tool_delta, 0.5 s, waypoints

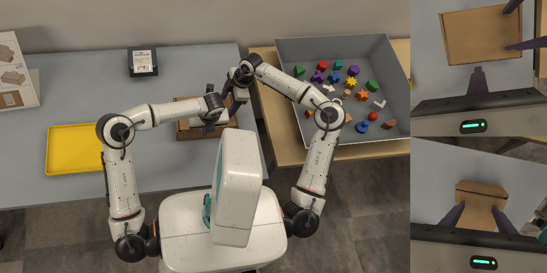R 166 1147 721, -21 98 -3, 16 0 -99, 83. L 85 1139 606, -2 99 16, 99 0 16, 0. Base. Camera 1250, 7 89 46, 100 -8 0

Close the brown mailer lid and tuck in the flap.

R504501514500500500501 L499500498500500500500 B500500500
